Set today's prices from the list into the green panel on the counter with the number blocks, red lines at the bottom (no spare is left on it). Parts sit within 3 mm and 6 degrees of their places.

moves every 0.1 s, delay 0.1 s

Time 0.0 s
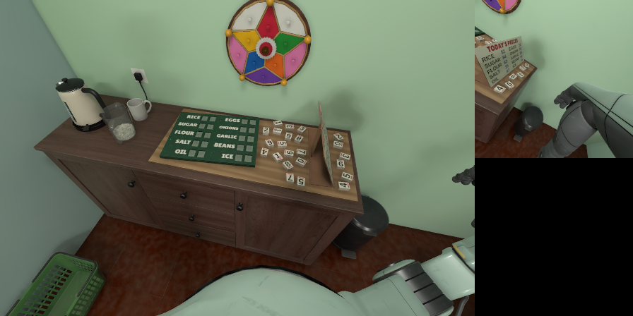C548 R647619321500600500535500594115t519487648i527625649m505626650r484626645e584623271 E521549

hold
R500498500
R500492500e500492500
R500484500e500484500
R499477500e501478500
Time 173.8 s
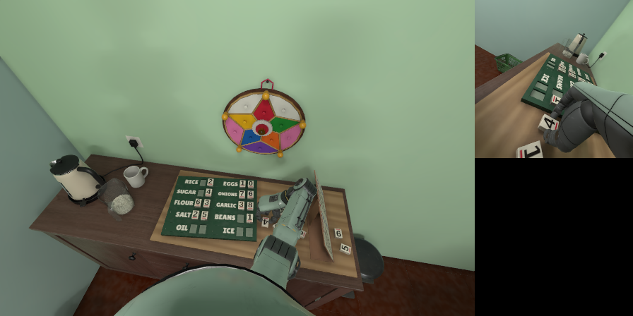C548 R532730359496599487403499522012t520534648i521577650m508552583r487549573e524650293 E484549

R491481499500509500500
R486485498500514500500m500500497r500501497
R479490497500521500500
R473493496500527500500m500501498r500501498
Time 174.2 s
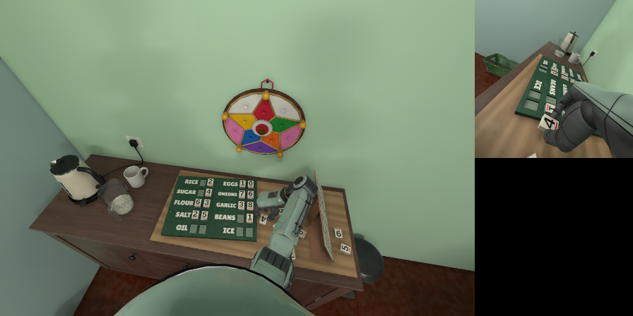C548 R528722359495599487406500535012t520534648i521578650m508553578r487550570e520656286 E484549

R470497495500531500500
R468500495500533501500
R468501495501533501500
R469501496501532500500
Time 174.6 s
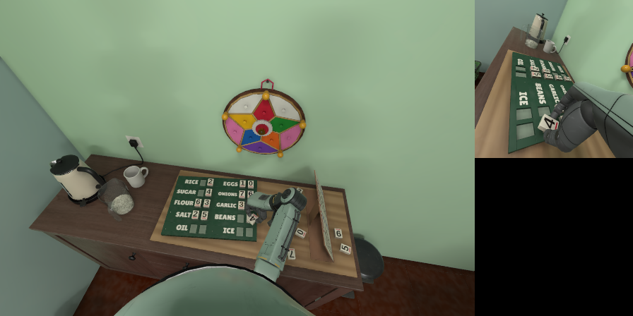C548 R515720357490599490431500572013t520534648i521578650m508553577r487551568e508664267 E484549

R470501496500531500500
R472501496500529500500
R475501496501526500500
R477500497501523500500
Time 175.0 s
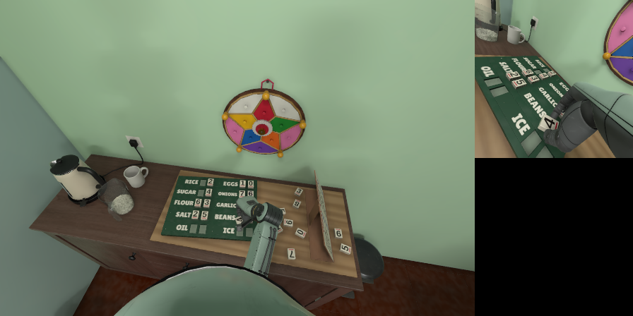C548 R502720356487599495471501596013t520534648i521578650m508553577r487551568e498668249 E484549

R479500497501521500500
R480500497501521500500t502512498m500501499r500501499
R480501497500520500500
R481500498500519501500
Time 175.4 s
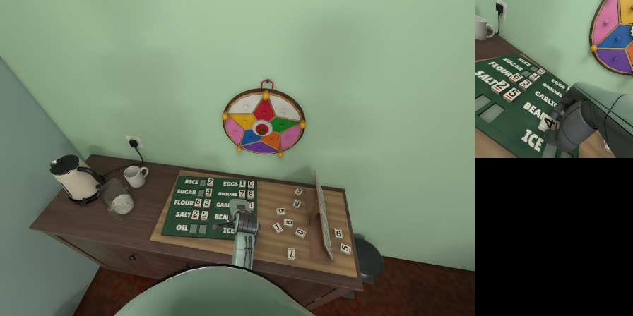C548 R493720354487599501505500600013t520534648i521578650m508554576r487551568e496668238 E484549

R481500498500519501500
R481500497500519500500
R480500497500520500500
R480500498500520500500
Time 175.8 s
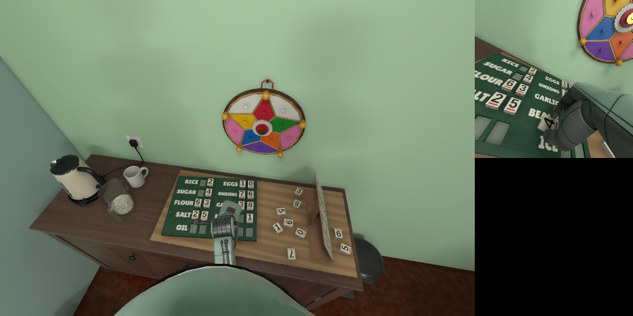C548 R484720353487599505534500594013t520534649i521578650m508554576r487552567e497668235 E484549

R479500498500521500500
R477500497500523500500
R476500497500525501500
R473500497500527501500
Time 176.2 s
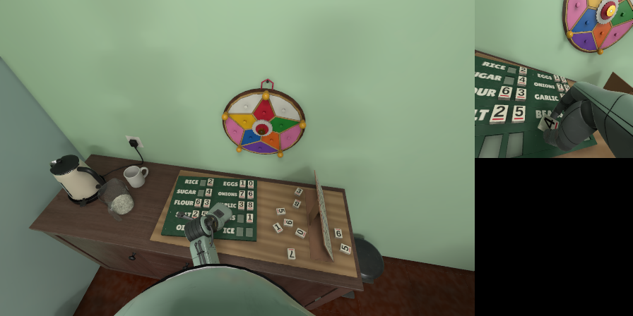C548 R475720352490599509562499578013t520534649i521578650m508554576r487552567e497668241 E484549

R471501497499529500500
R469501497499531500500
R468502497499532501500
R469504497498530501500
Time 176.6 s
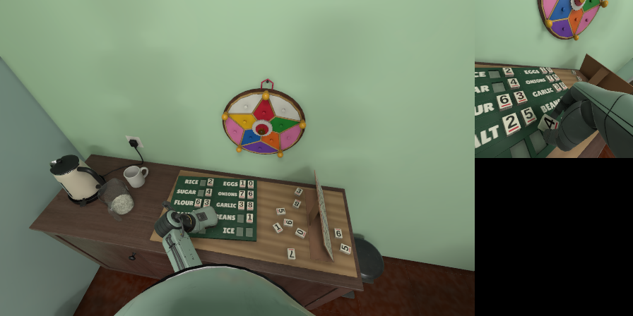C548 R463721351495599514590499544013t520534649i521578650m508554576r487552567e489667254 E484549

R472506497498528500500
R478507498498523500500
R484509498498517501500
R491510499499510501500
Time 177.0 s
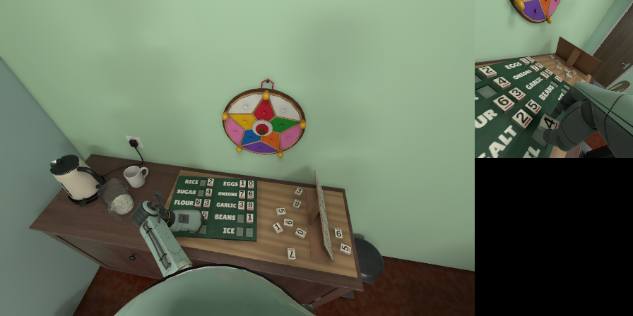C548 R451723349501599515600498504013t520534649i521578650m508554576r487552567e475662269 E484549

R496509499499505501500
R498506499
hold
hold
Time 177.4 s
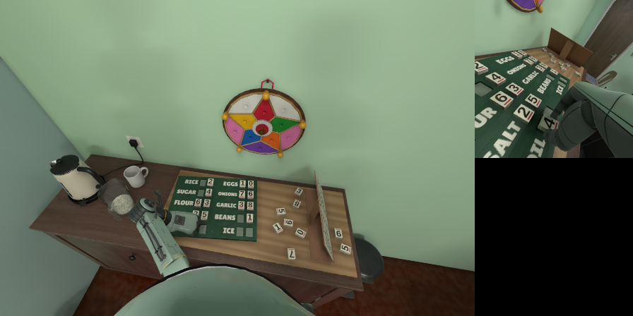C548 R448727349501599513600499494013t520534649i521578650m508554576r487552567e471660273 E484549

R501502500
R503505500500501500500
R502506500
R500505500
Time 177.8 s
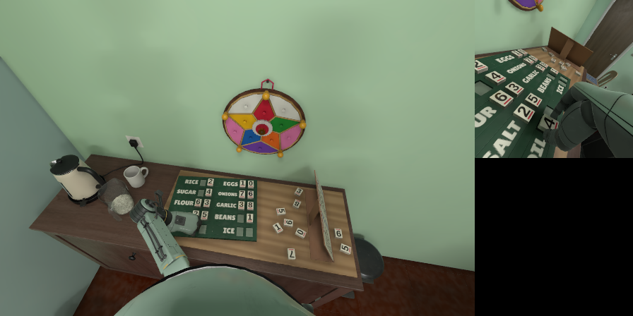C548 R449728349501599513600499494013t520534649i521578650m508554576r487552567e471660273 E484549

R500505500
R500504500
R500502500t502512497i501488497
hold
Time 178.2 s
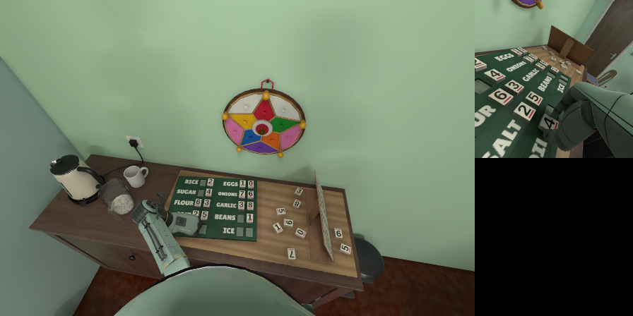C548 R449730349501599513600500493013t520534649i521578650m508554576r487552567e471660274 E484549

hold
Rt501506499i501494499
Rt499500500i501500500
Rt500499500
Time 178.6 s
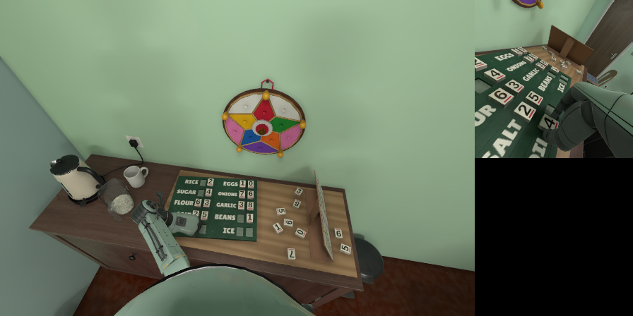C548 R449730349501599513600500493013t521534649i520578650m508554576r487552567e471660274 E484549

Rt500499500i500501500
Rt500499500
R500499500t500499500i499501500
Rt500495500i499505500m500500501r500500501
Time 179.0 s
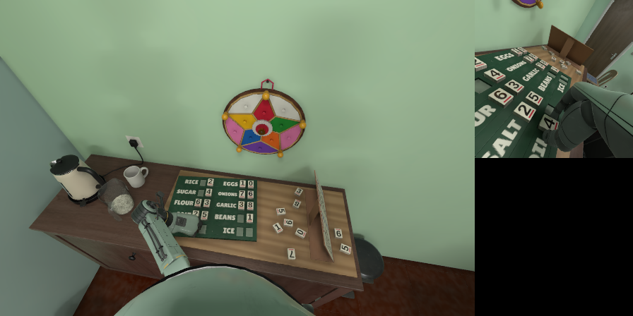C548 R449730349501599513600500493016t520532649i521580650m508554576r487552567e471660274 E484549

Rt500496500m500499506r500498505
Ri500503500m500499507r500497508
Rt499500500m500500507r500497508
Rm500500504r500499507
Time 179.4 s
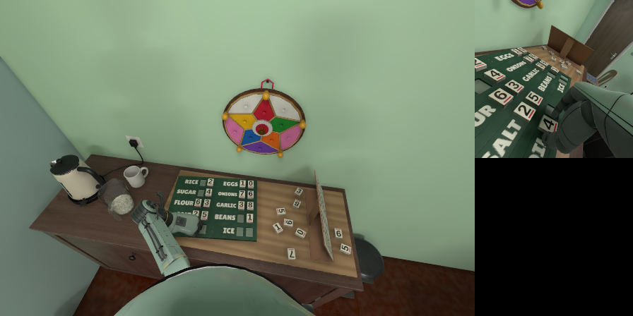C548 R449730349501599513600500493022t520528649i520584651m508553580r487550572e471660274 E484549

hold
R500497500m499500503r500500503
R500492499
R502487499m500500503
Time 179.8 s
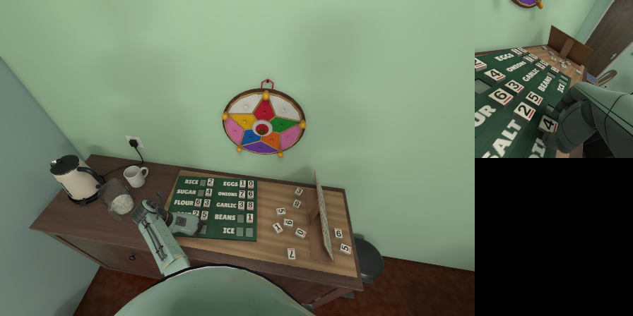C548 R449729349501599513600500493021t519528649i520584651m508553585r487549579e471660274 E484549

R504484499501501500500m500500502
R513485497502503500500m500500502
R524488495503505500500m500500502
R537492492505508499500
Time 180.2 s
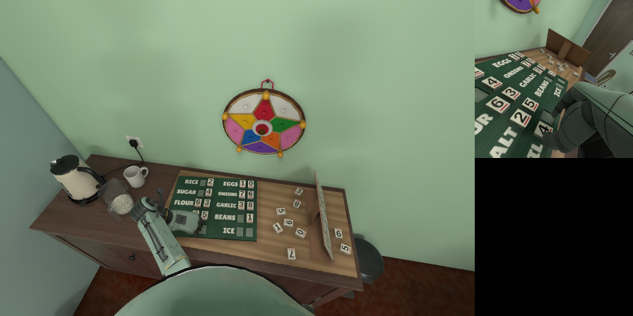C548 R452723348501599515600500491021t519528649i520584651m508553588r487548579e474661271 E484549

R548495488506510498500m500499501
R556498486507513498500
R560499485507515498500
R561500485507517497500
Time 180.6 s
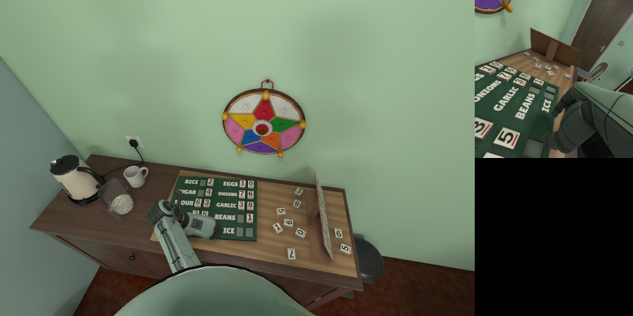C548 R472720344505597523597500477021t519528649i520584651m508552589r487548579e484665262 E484549

R561501485507519496500
R561501485506521496500
R561501485505522496500
R560501486504524495500
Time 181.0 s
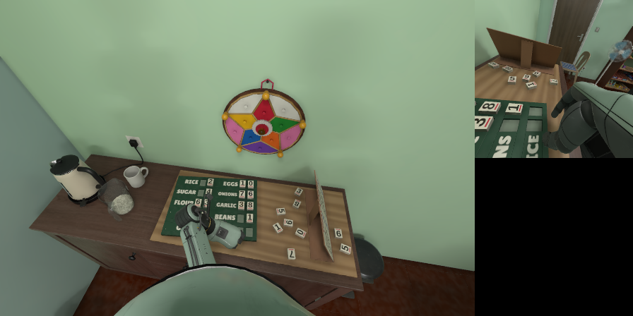C548 R499720338516594529587501451021t519528649i520584651m508552589r487548579e492667253 E484549

R560501486504525495500
R560503486503527495500
R560506486502528495500
R557508488502528495500
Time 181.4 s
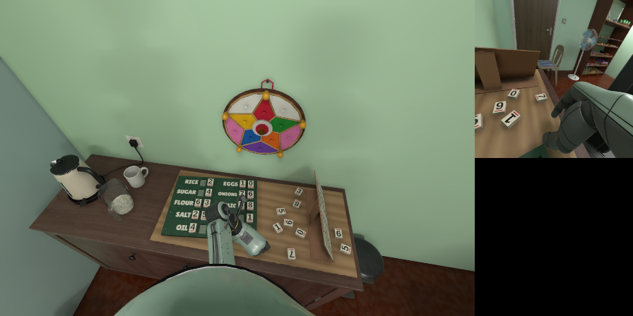C548 R526721331531591526563500422021t519528649i520584651m508552589r487548579e495667253 E484549

R553510489501527496500
R544510490500523497500
R533508493500518497500
R521506495500512498500
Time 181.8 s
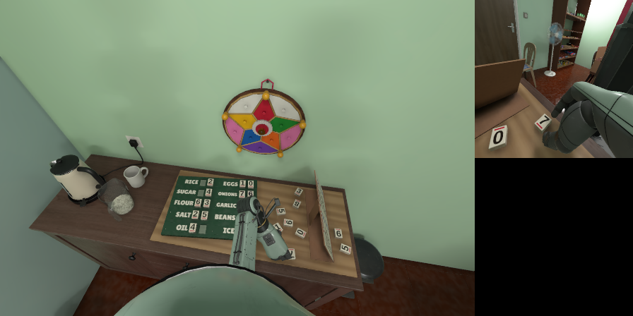C548 R550725325543589513529500404021t519528649i520584651m508552589r487548579e499666262 E484549

R511504498500507499500
R504502499
hold
R500501500
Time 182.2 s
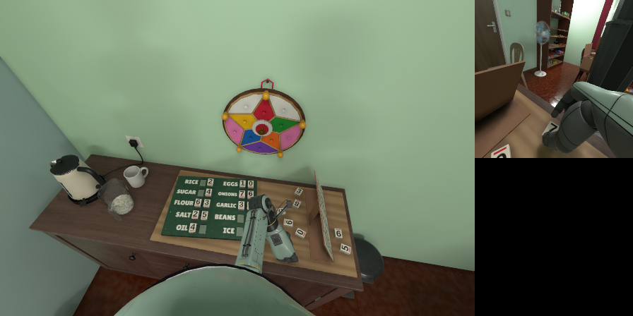C548 R556727324546588507516500401021t519528649i520584651m508552589r487548579e501665267 E484549

hold
hold
Rt500501500i499499500
R500502501t500498499i499502499
R500505500500501500500t500494499i499506499
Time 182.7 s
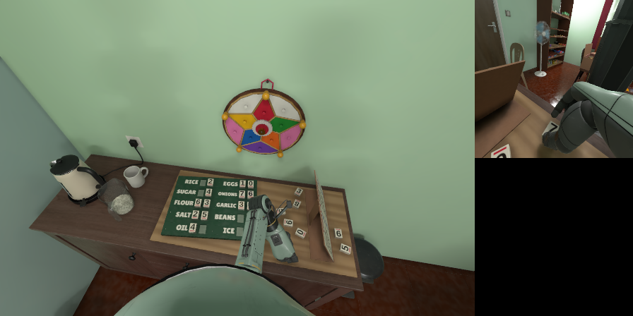C548 R556727324546588507517499401021t519528649i520584651m508552589r487548579e501665267 E484549

R500507500t500493500i500507500
R500507500i500505500
R500509500
R500510500
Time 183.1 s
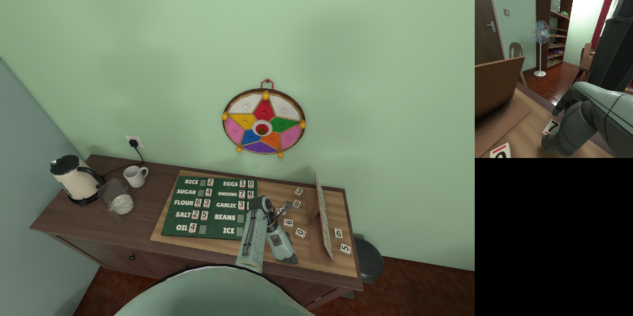C548 R556730324547588507516499401030t519522649i520590650m508552589r487548579e502665268 E484549

R500508500
R500506500
hold
hold
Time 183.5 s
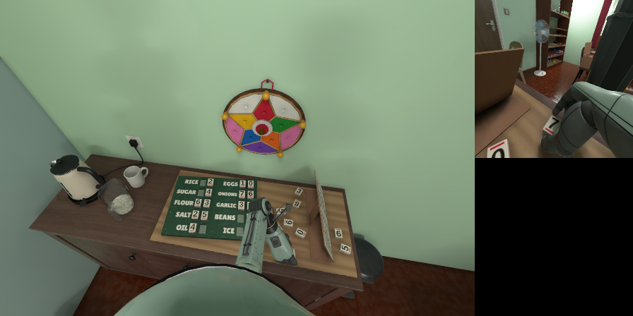C548 R556734324547588507516499401031t519522649i520590650m508552589r487548579e502664269 E484549

R499500500
hold
hold
hold
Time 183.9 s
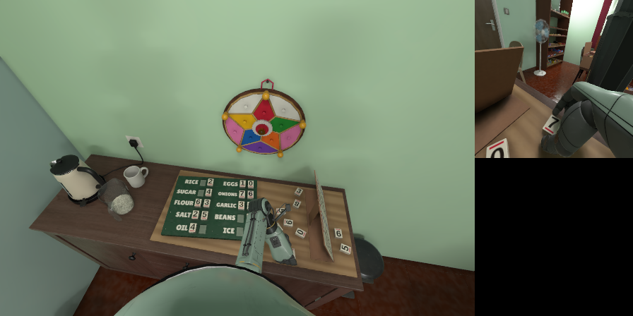C548 R556734324546588507516499401031t519522649i520590650m508552589r487548579e502664269 E484549

Rt500506500i499497500
Rt500507500i499496500
Rt500507500i500496500
Rt500505500i500495500
Rt500505500i500495500
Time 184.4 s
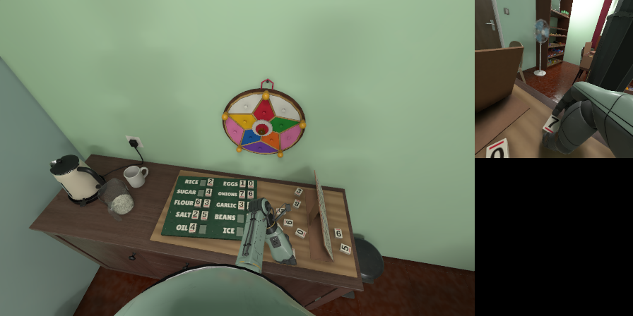C548 R556734324546588507516499401023t519528649i519588650m508552589r487548579e502664269 E484549

Rt500503499i500497499
Rt501507498i501492499m500500498r500500498
Rt501512497i502488498m500500496r500500496
R500498500i502488498
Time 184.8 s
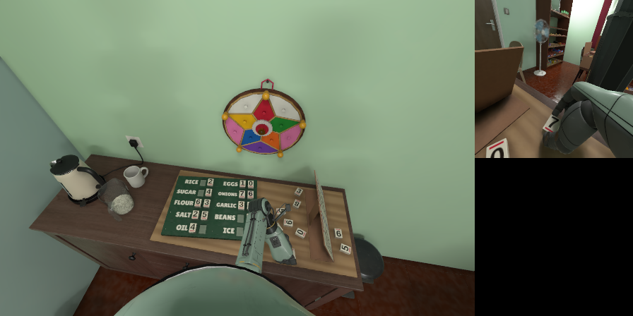C548 R556734324546588507516499401021t519529649i519586650m508552588r487548578e502665269 E484549

R500493500t501513497i502487497m500500496r500500496
R499489500500499500500m500500496r500500497
R497486501500498500500m500500496r500500497
R490486503500494500500m500500496r500501497
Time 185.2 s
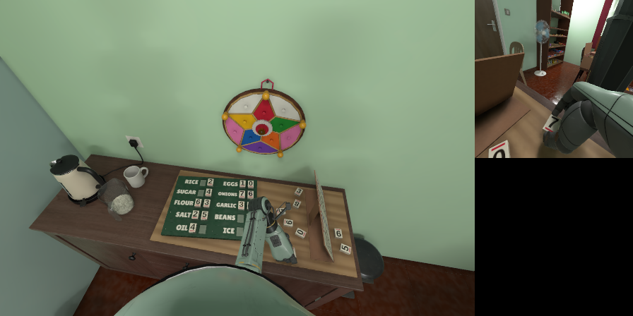C548 R555730324546588507517500401020t519530648i520585650m508552583r487548574e502665268 E484549

R480486506500488500500
R469487510500480501500m500500496r500501497
R458488513500474501500
R452490516499469501500t502513498m500501497r500501497
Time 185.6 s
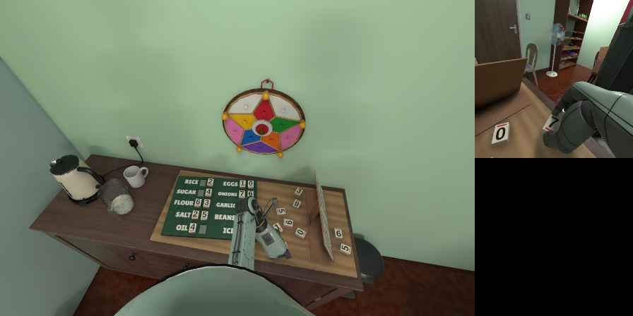C548 R545724328542589518539500408020t519530648i520586650m508552578r487550570e498666261 E484549

R450491517499467501500
R450493517499466501500
R451496518499465501500t502513497m500501499r500501499
R453499517499465502500
